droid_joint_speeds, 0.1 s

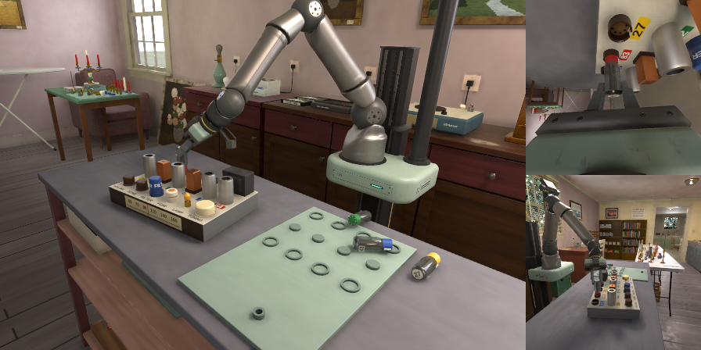R joints 41 33 25 108 -91 40 115, 570 -319 129, 32 -64 -70, 89 45 0, 30. Torso joints 477. Base. Camera 1120 555 460, -67 -65 -37, -70 71 2

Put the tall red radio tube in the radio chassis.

[-0.01, 0.01, -0.01, 0.02, -0.06, -0.01, 0.07, 1.00, -0.001, 0.000, 0.000, 0.00]
